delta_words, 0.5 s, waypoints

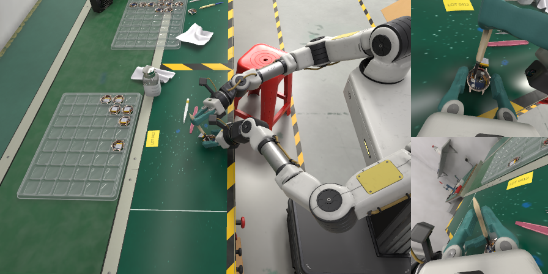R -64 775 712, -74 15 -66, -50 53 68, 7. L -17 842 691, -66 65 39, 51 0 86, 40. Camera 1608, -3 77 64, 100 4 0

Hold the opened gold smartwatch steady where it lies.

R left 14 up 4 away 18 tipaway 0 close 7 L right 0 tipaway 0 close 6
